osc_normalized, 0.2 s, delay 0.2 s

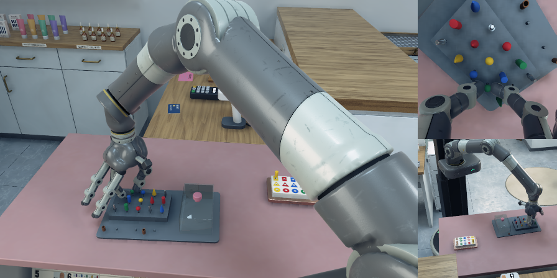R 684 284 49, 0 0 -100, -49 87 0, 8, tips 0 -17 176, 30 122 159, 0 14 178, -30 121 159. Base. Camera -74 253 697, 81 -21 -55, -24 -97 1

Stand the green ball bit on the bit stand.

[-0.008, -0.043, 0.180, -0.001, 0.000, -0.029, 1.00, 0.000, 0.000, 0.000, 0.000, -0.030, 0.024, 0.000, 0.000, 0.000, 0.000, -0.027, 0.023, 0.000, 0.000, 0.000]
